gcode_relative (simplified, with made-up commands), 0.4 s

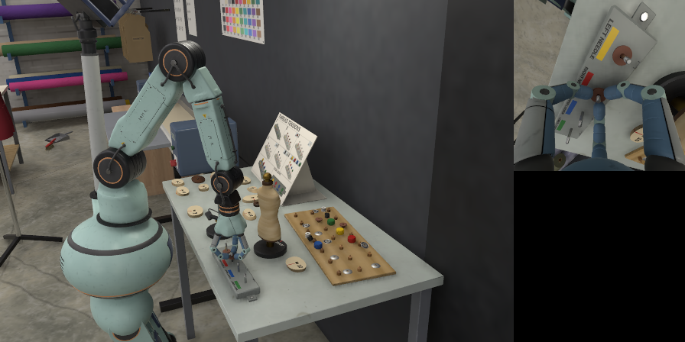R 264 -192 37, 0 0 -100, 100 -1 0, 18, tips 0 -19 133, 15 7 133, -14 8 132. Base. Camera -77 -1394 782, 32 88 -35, 93 -35 -5

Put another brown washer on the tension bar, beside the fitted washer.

G91 G1 X-0.1 Y0.9 Z-11.2 A0.0 B0.0 C0.0 S3.6
